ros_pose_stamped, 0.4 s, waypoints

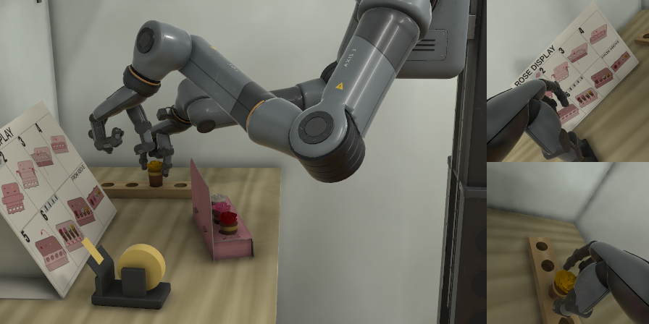R 603 -263 70, 10 9 -99, 75 -66 2, 34, tips 17 12 124, 27 81 125, 6 44 75, -13 40 66. L 555 177 236, -8 1 -100, -99 12 8, 28, tips 18 -16 108, 27 -77 109, 6 -44 75, -13 -40 67. Base. Camera 190 1409 618, 11 -95 -30, -99 -11 -1
right_pose: {position: {x: 0.6028, y: -0.2629, z: 0.0704}, orientation: {x: -0.909, y: -0.412, z: -0.065, w: 0.019}}
right_gripper: {position: 0.0343}
right_thumb: {thumb_x: 0.0167, thumb_y: 0.0115, thumb_z: 0.1237}
right_index: {index_x: 0.0267, index_y: 0.0813, index_z: 0.1253}
right_middle: {middle_x: 0.0056, middle_y: 0.0435, middle_z: 0.0746}
right_ring: {ring_x: -0.0131, ring_y: 0.0405, ring_z: 0.0664}
left_pose: {position: {x: 0.5546, y: 0.1769, z: 0.2358}, orientation: {x: 0.662, y: -0.749, z: -0.030, w: 0.025}}
left_gripper: {position: 0.0281}
left_thumb: {thumb_x: 0.0176, thumb_y: -0.0158, thumb_z: 0.1078}
left_index: {index_x: 0.0267, index_y: -0.0769, index_z: 0.1085}
left_middle: {middle_x: 0.0056, middle_y: -0.0439, middle_z: 0.0749}
left_ring: {ring_x: -0.0131, ring_y: -0.0399, ring_z: 0.0666}
base: {forward: 0.0000, left: 0.0000, turn_left: 0.000}

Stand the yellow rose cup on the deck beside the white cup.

right_pose: {position: {x: 0.6029, y: -0.2629, z: 0.0715}, orientation: {x: -0.909, y: -0.412, z: -0.066, w: 0.019}}
right_gripper: {position: 0.0302}
right_thumb: {thumb_x: 0.0167, thumb_y: 0.0166, thumb_z: 0.1237}
right_index: {index_x: 0.0257, index_y: 0.0763, index_z: 0.1253}
right_middle: {middle_x: 0.0056, middle_y: 0.0437, middle_z: 0.0740}
right_ring: {ring_x: -0.0132, ring_y: 0.0405, ring_z: 0.0664}
left_pose: {position: {x: 0.5546, y: 0.1767, z: 0.2358}, orientation: {x: 0.662, y: -0.749, z: -0.030, w: 0.025}}
left_gripper: {position: 0.0283}
left_thumb: {thumb_x: 0.0176, thumb_y: -0.0160, thumb_z: 0.1079}
left_index: {index_x: 0.0267, index_y: -0.0770, index_z: 0.1085}
left_middle: {middle_x: 0.0056, middle_y: -0.0439, middle_z: 0.0754}
left_ring: {ring_x: -0.0132, ring_y: -0.0398, ring_z: 0.0666}
base: {forward: 0.0001, left: 0.0000, turn_left: 0.000}
